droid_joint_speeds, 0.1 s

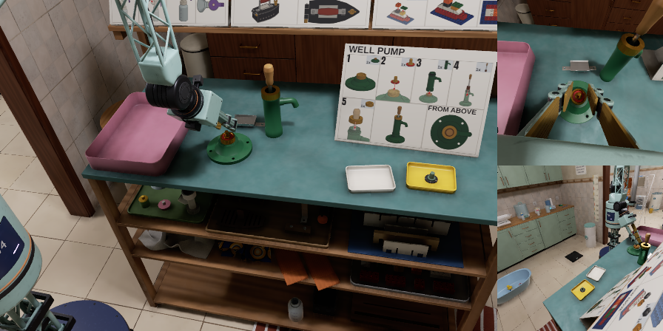R joints -36 51 127 133 38 1, 550 558 107, 11 63 -77, 99 -15 2, 40. Torso joints 279. Base. Camera 981 -469 935, -25 69 -67, 96 25 -11

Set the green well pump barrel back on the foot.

[0.16, -0.04, -0.24, -1.20, -0.03, 0.12, 0.54, 0.000, 0.000, 0.000, 0.00]
